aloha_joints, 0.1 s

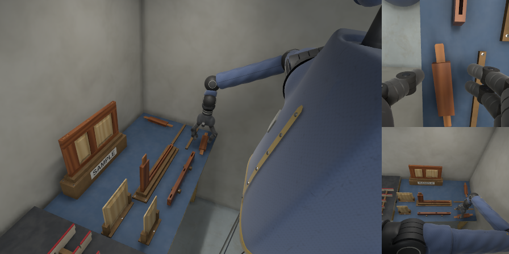R joints -28 78 0 108 -65 -15 104, 419 -652 99, -1 6 -100, 100 -5 -1, 67, tips 0 -45 176, 15 44 178, -15 44 178. Torso joints 930. Base. Camera 243 470 972, 19 -80 -58, -95 -30 11
[-0.495, 1.363, 0.005, 1.882, -1.138, -0.266, 1.809, 0.44, 0.000, -0.045, 0.176, 0.015, 0.044, 0.178, -0.015, 0.044, 0.178, 0.930, 0.000, 0.000, 0.000]

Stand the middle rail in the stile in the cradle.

[-0.500, 1.362, -0.034, 1.828, -1.088, -0.305, 1.631, 0.44, 0.000, -0.046, 0.176, 0.015, 0.045, 0.178, -0.015, 0.044, 0.178, 0.930, 0.000, 0.000, 0.000]
